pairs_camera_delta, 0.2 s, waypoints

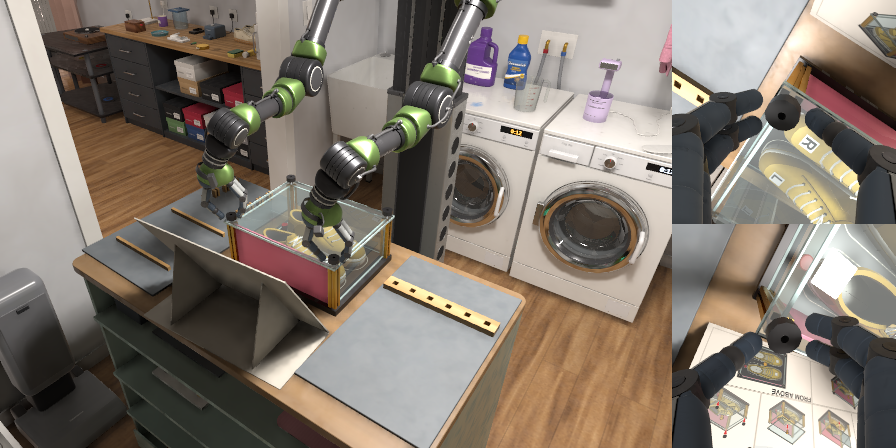R -276 -31 1337, 20 81 55, 98 -18 -9, 33, tips 0 -26 145, 12 25 147, -12 24 146. L -8 71 1184, 20 83 52, -97 8 24, 33, tips 0 25 145, 12 -24 147, -12 -24 147. Base. Camera 1748, 0 -83 -55

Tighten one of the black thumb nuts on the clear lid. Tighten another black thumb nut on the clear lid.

R: position x=+0 y=+1 z=-1 rotation rx=-0.6 ry=-28.0 rz=-17.5 grip=-1 thumb thumb_x=+0 thumb_y=+0 thumb_z=+0 index index_x=+0 index_y=+0 index_z=+0 middle middle_x=+0 middle_y=+0 middle_z=+0 | L: position x=+0 y=+0 z=-1 rotation rx=-0.1 ry=-28.0 rz=-17.4 grip=+1 thumb thumb_x=+0 thumb_y=+0 thumb_z=+0 index index_x=+0 index_y=+0 index_z=+0 middle middle_x=+0 middle_y=+1 middle_z=+0 | base forward=+0 left=+0 turn_left=+0.0
